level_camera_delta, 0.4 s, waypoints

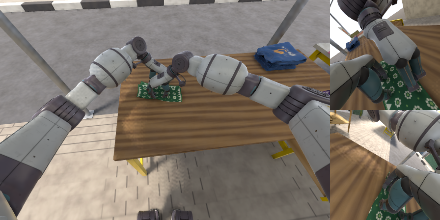R -35 578 495, 0 100 4, -100 0 7, 38, tips 21 29 153, 30 87 154, 6 87 154. L -32 579 581, -1 100 -4, -100 0 7, 37, tips 22 -29 153, 30 -87 155, 6 -87 155. Base. Head 0 56. Camera 1407, 0 83 56, 100 0 0

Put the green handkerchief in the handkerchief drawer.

R500506500500500500499t500500500i500500500m500500500 L499506500500500500501t500500500i500500500m500500500 B500500500 E500500
